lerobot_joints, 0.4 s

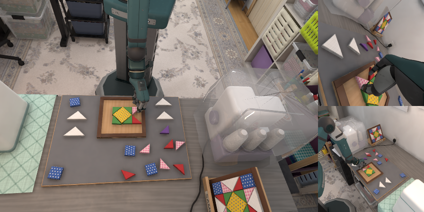R joints -22 44 129 -32 -23, 486 177 62, 16 -19 -97, 76 65 0, 20, tips 15 22 124, 15 71 126, 7 44 74. Torso joints 642. Base. Camera 937 280 782, -56 -1 -83, -23 96 14
{"j1.pos": -22.4, "j2.pos": 44.1, "j3.pos": 128.9, "j4.pos": -32.3, "j5.pos": -23.3, "grip.pos": 21, "thumb_x.pos": 15.2, "thumb_y.pos": 22.2, "thumb_z.pos": 124.3, "index_x.pos": 15.1, "index_y.pos": 70.7, "index_z.pos": 125.7, "middle_x.pos": 6.6, "middle_y.pos": 43.9, "middle_z.pos": 74.3, "t1.pos": 641.5, "forward.pos": 0.0, "left.pos": 0.0, "turn_left.pos": 0.0}

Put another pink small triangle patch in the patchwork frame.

{"j1.pos": -22.9, "j2.pos": 46.3, "j3.pos": 115.9, "j4.pos": -20.7, "j5.pos": -19.1, "grip.pos": 21, "thumb_x.pos": 15.3, "thumb_y.pos": 22.1, "thumb_z.pos": 124.2, "index_x.pos": 15.1, "index_y.pos": 70.9, "index_z.pos": 125.7, "middle_x.pos": 6.6, "middle_y.pos": 43.9, "middle_z.pos": 74.4, "t1.pos": 641.5, "forward.pos": 0.2, "left.pos": 0.0, "turn_left.pos": 0.0}
